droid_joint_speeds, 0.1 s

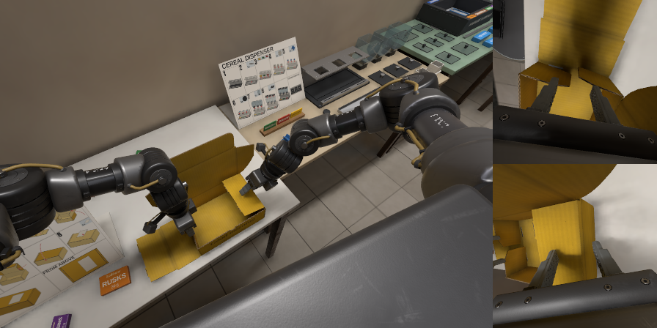R joints 67 43 -111 100 -28 -15 -59, 479 -201 97, 20 42 -88, 27 -89 -36, 57. L joints 70 3 -108 82 -68 -17 88, 444 33 87, 0 0 -100, 99 15 0, 53. Torso joints 896. Base. Camera 117 -29 802, 53 -23 -81, -40 -92 0

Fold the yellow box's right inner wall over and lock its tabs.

[0.00, 0.00, 0.00, 0.00, 0.00, 0.00, 0.00, 0.48, 0.00, 0.00, 0.00, 0.00, 0.00, 0.00, 0.00, 0.51, 0.000, 0.000, 0.000, 0.00]
